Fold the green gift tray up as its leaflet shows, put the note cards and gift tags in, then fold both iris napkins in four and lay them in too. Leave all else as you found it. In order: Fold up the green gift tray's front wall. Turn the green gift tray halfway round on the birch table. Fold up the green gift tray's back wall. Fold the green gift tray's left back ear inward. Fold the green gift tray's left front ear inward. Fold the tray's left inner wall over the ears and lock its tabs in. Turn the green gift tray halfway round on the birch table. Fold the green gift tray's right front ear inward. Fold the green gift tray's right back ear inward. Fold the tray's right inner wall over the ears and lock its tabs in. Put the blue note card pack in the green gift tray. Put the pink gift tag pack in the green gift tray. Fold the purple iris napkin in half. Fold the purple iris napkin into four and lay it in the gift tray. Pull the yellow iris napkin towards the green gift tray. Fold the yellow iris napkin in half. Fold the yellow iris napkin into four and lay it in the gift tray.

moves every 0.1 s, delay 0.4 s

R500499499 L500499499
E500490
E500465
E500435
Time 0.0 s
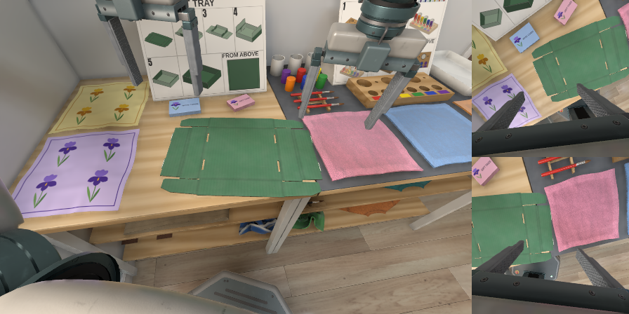C551 R556575338500600500597500475128e630519298 L466560346500600500597500475128e385508328 E515551

E500414
E500414
E500435
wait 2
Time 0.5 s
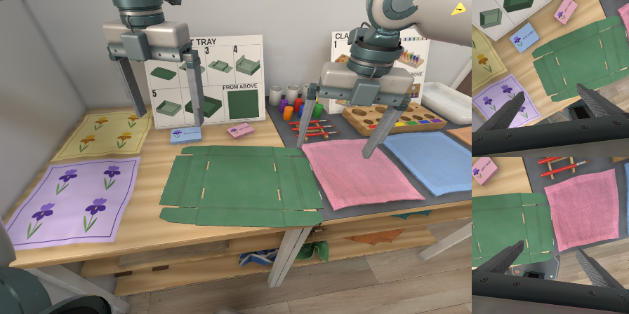C538 R556578336500600500597500475128e629523296 L466564344500600500597500475128e385512325 E515538

hold
hold
hold
hold
hold
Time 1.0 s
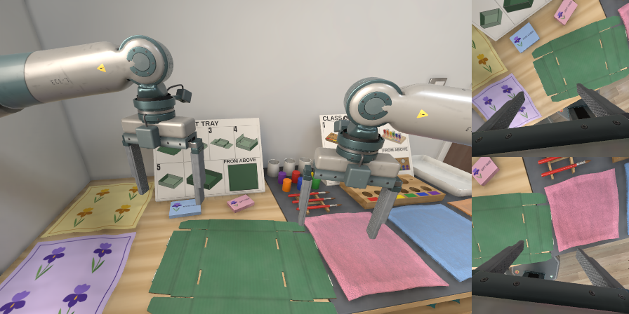C525 R555583335500600500597500475128e629527295 L466569343500600500597500475128e385516324 E515525

B499496503
B498485510
B497471520
B496458529
B494448535
B494442539
B494441541
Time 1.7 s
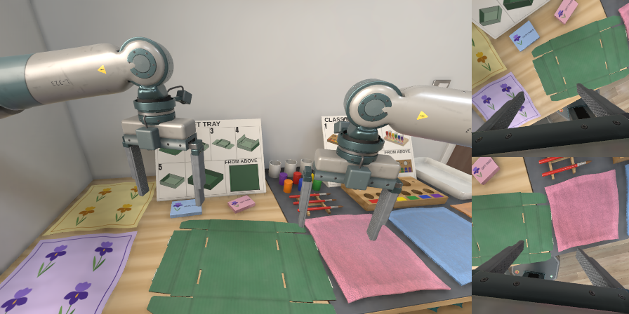C525 R556583335501600500597499475128e631527294 L466569343500600499597499475128e386516324 E515525

B495444539
B495451534
B496461528
B497473520
B498486510
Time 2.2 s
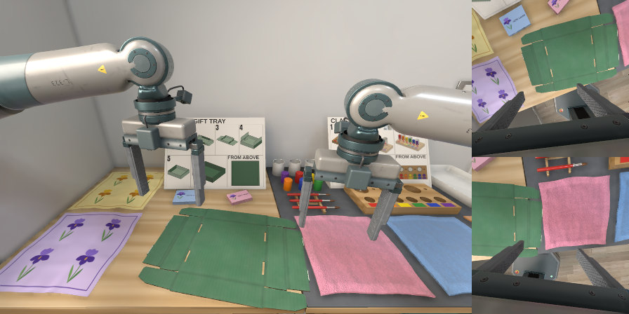C525 R555583335500600500597500475128e629527296 L466569343500600500597500475128e384516324 E515525

hold
hold
R499499499
hold
hold
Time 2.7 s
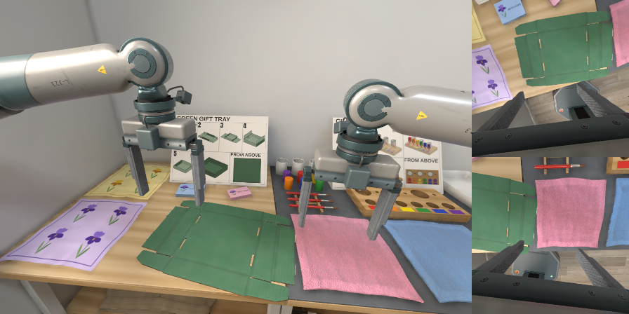C525 R555583335500600500597500475128e629527295 L466569343500600500597500475128e384516324 E515525

E501504
E506522
E514547
E519565
E518562
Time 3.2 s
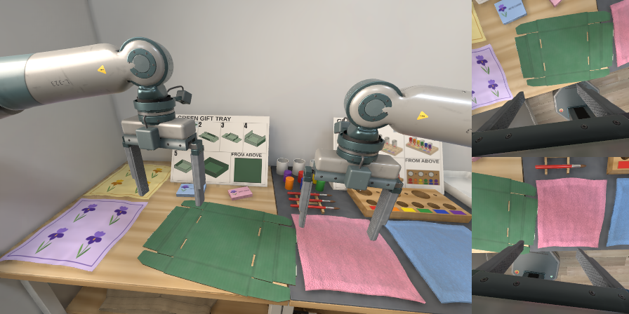C525 R556583335500600500597500475128e629527295 L466569343500600500597500475128e385516324 E515525

E512541
hold
hold
hold
hold
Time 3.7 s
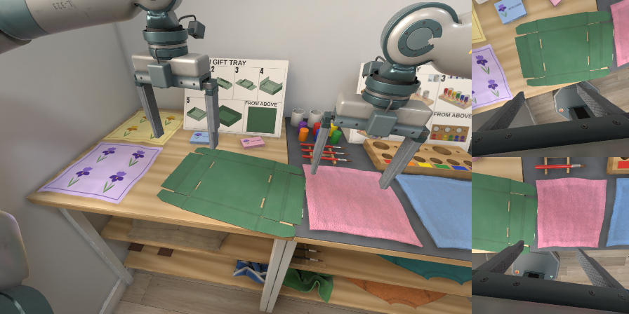C541 R564578332500600500595500467128e634522286 L475563347500600500594500467128e393511335 E520541

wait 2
R493503500501507500500 L501503501500500499494
R486508500502513501500 L503508503499500498486
R481511500502518501500 L504513505499500497500
R481511501502519501500 L504515506499500496491
R481511501502519501500 L505516507499500496500
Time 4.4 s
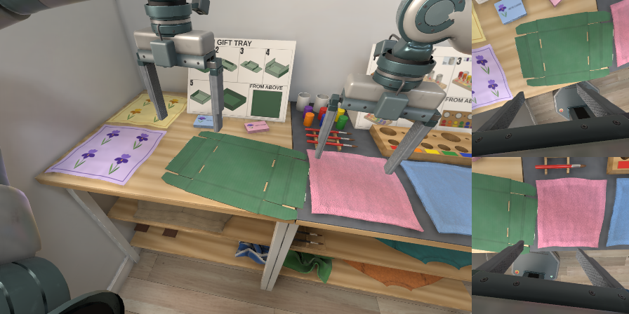C542 R565577331500600500594500466128e634522285 L476563348500600500594500466128e393511336 E520542

R481511500502519501500 L505517507499500495489
R481511500502519501500 L506519508498500495500
R481511501503519501500 L506520508498500495488
R481511501503519502500e489497508 L507521509498500494500e496515503
R481511500503519502500 L507522510499500494488
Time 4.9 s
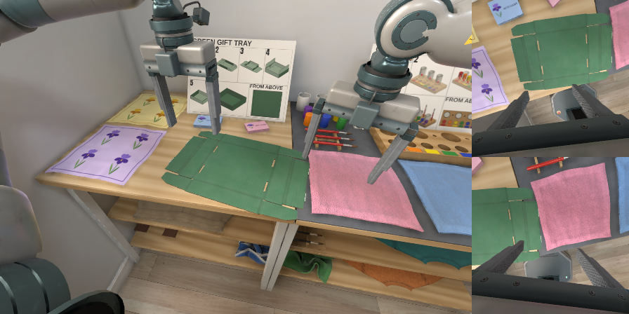C542 R556582332500600503581502442128e630521289 L478569351505600498594494467095e392516338 E520542

R482511500502519502500 L507522510499500494500
R482510501502518501500 L507523510498500494488
R482511501502518501500 L508523511498500494500
R481511500502519501500 L508524510498500494488
R481511500503519501500 L508523510498500494500
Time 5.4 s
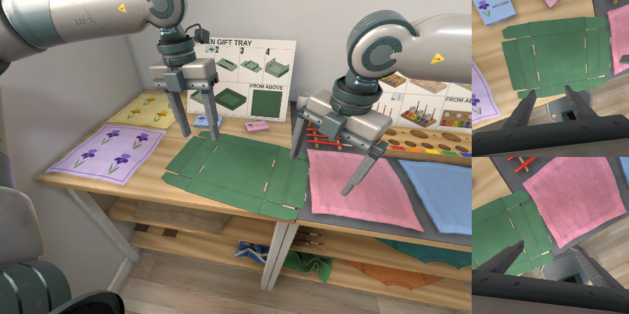C542 R548588333499600507560506420128e625520293 L481579355514599495593485467070e389523339 E520542

R482511500503519501500 L507523510498500493488e496516502
R482511500503519501500 L507522510498500493500
R482511500502519502500 L507522510499500494489
R482510500502519502500 L507521509499500494500
R482511501502519501500 L507521509499500495491
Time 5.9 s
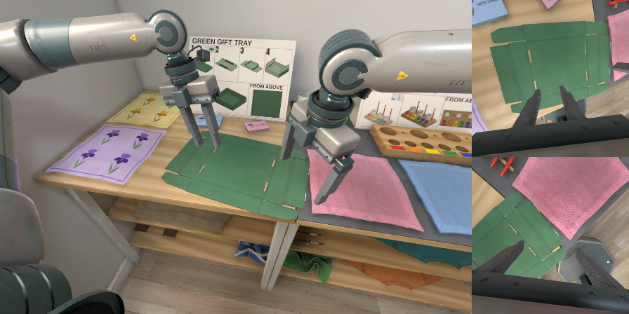C542 R539593333501599510534510406128e618519298 L484590360523597491591475467035e387532341 E520542

R482511501502519501500e479497511 L506520509498500495500
R481511500503518501500 L506518508498500495494
R482510500503518501500 L505516507499499495500
R483511500502519501500 L506515507499499495494
R482511500502519502500 L505513506499500496500
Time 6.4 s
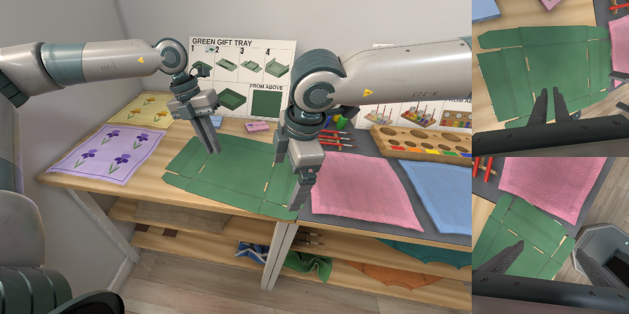C542 R531598334503599513504513401128e609518304 L487601365532594488588466468014e386539342 E520542

R483511500502518502500 L504512505499500497500
R489507499502512501500
hold
L501499499
hold
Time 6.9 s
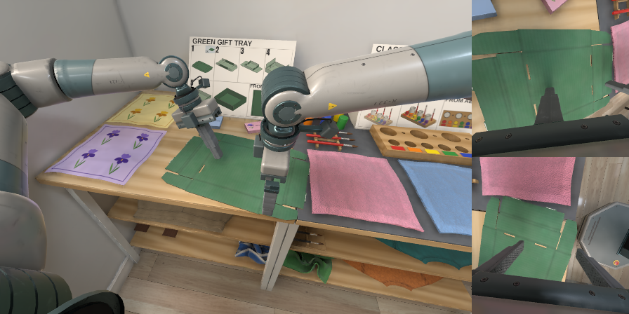C542 R523603334505599515477516404128e601518307 L489608369538591486586459469000e386543342 E520542

hold
hold
R500499499
L500498498
R500498499
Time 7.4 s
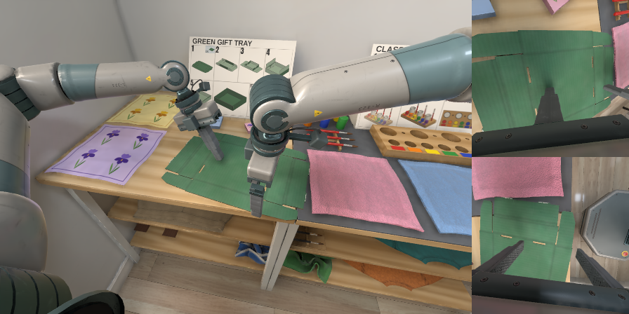C542 R520605334506598516467517407128e597518309 L490610370540591486585458470000e386545342 E520542

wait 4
L501501498
L502503498
L503505498
L504506498
L504507498
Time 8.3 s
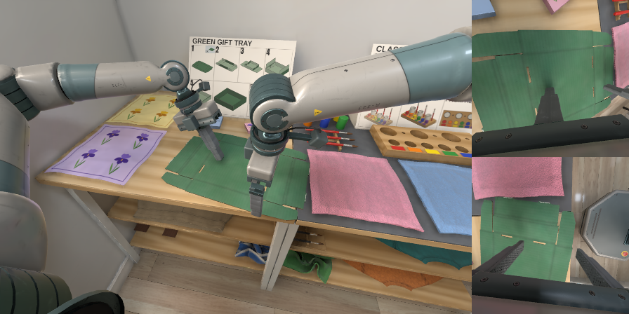C542 R520605334506598516467517407128e597518309 L489610369540591486585458470000e386545342 E520542

L504507497
hold
hold
hold
L502505498
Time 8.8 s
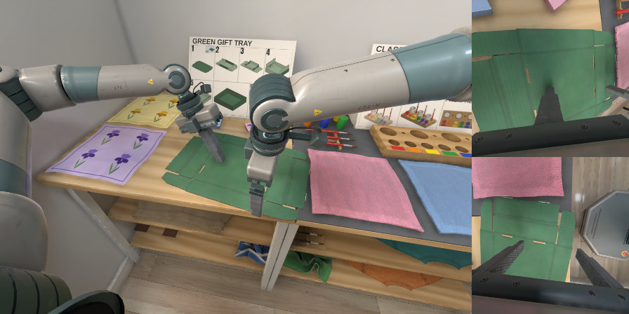C542 R520605335506598516467517407128e597518309 L490611369540591486585458469000e387545343 E520542

R500499499
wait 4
L503506498
hold
hold
R501501499
R502503500 L502505498
R502505500
R502506500
R501506500
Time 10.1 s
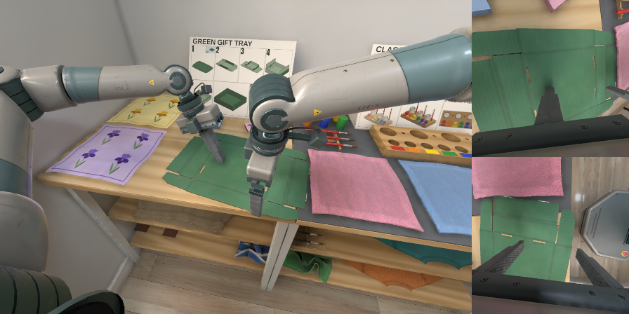C542 R520605335506598516467517407128e597518309 L491612369540591486586458469000e387545343 E520542

R501506500
R501506500
R502506500
R502506500
R502506500
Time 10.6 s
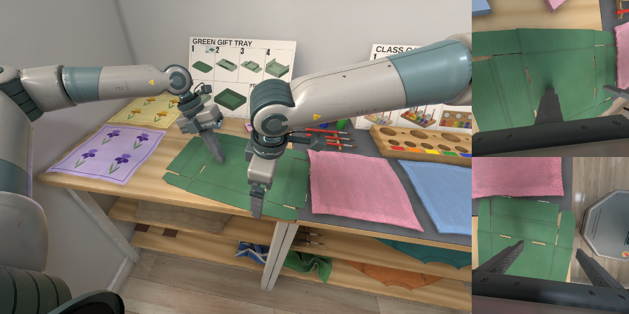C542 R521608335506598516467517407128e597520310 L491612369540591486586458470000e387545343 E520542

R502506500
R502506500
R501504500
R501502500
hold
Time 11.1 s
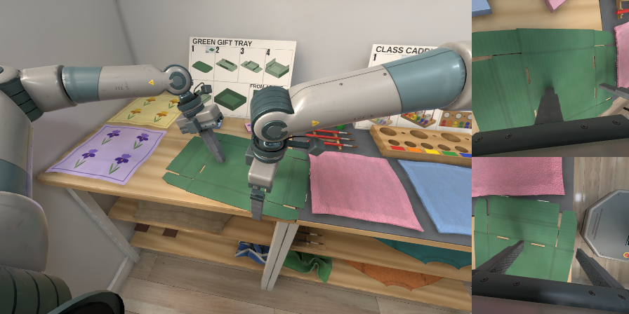C542 R521611335506598516467517407128e598522310 L491612369540591486586458469000e387545343 E520542

R501500500
R501499501
hold
R501499501
hold
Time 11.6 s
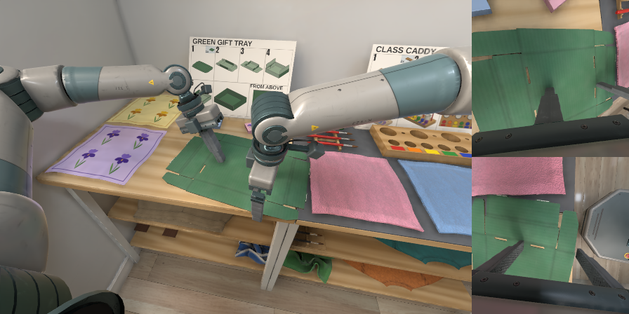C542 R521612336506598516467517407128e598523311 L491612369540591486585458469000e387545343 E520542

hold
R501500500
R501500501
hold
R501499501
hold
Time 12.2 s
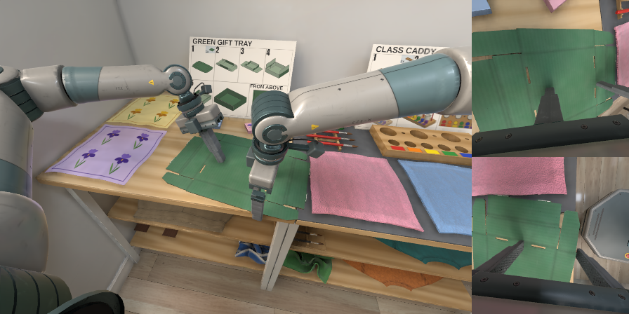C542 R522612336506598516467517407128e598523311 L491612369540591486585458469000e387545343 E520542

R501499501
hold
R502499501
hold
R501499501
R500499499 L502506498
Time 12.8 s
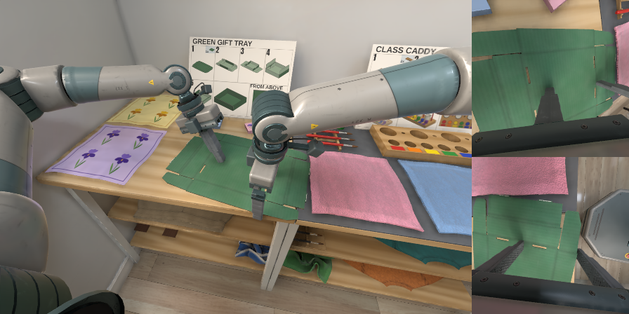C542 R522612337506598516467517407128e598523311 L491612369540591486586458470000e387545343 E520542

hold
hold
hold
R501500500
hold
hold
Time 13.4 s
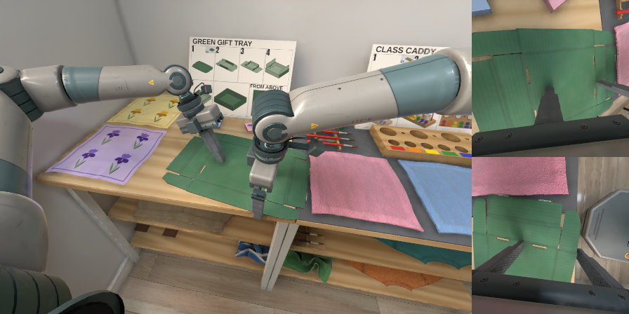C542 R522612337506598516467517407128e598523311 L491612369540591486585458470000e387546343 E520542

hold
R501500501
R501499501
hold
R501498502
R501496502
R502495502
R502493502
R501493502
R501492503
R501493503
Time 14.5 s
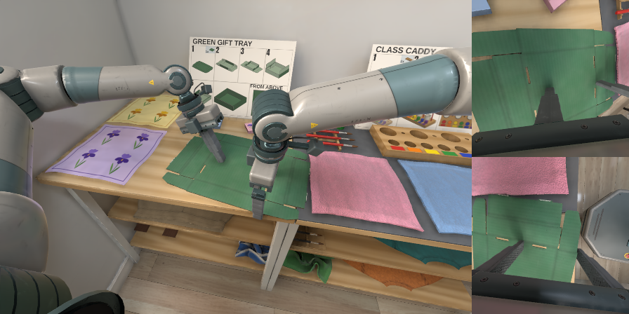C542 R522612337506599516467517407128e598523311 L491612370540591486585458470000e387546343 E520542

R501492504
R501492504
R501493503
R501494502 L501506497
R502495501
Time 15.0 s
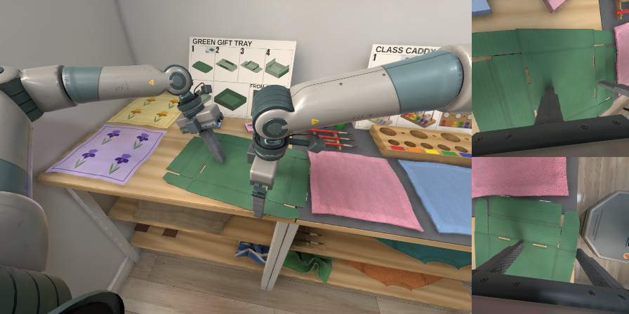C542 R522610337506599516468517407128e598522310 L491612370540591486585458470000e387546343 E520542

R502495501
R501495501
R501495501
R501496502
R501497501
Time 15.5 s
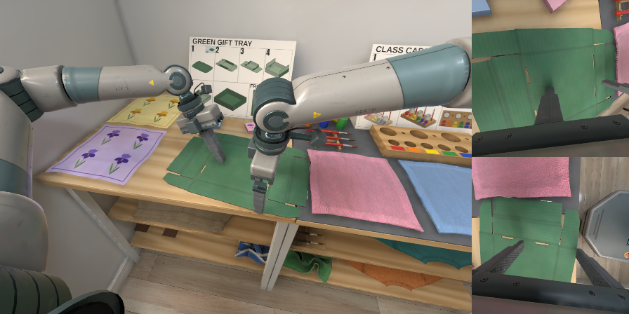C542 R522607339506598516467517407128e599521310 L491612370540591487585458470000e387546343 E520542

hold
hold
hold
hold
hold
